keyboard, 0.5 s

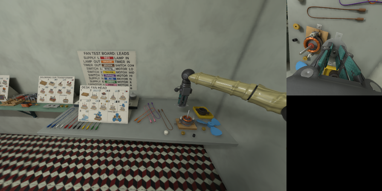R 315 410 667, 0 100 1, 7 -1 100, 21. Base. Camera 558, 0 46 89, 100 0 0

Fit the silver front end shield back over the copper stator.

> d20 r42 s79 x21
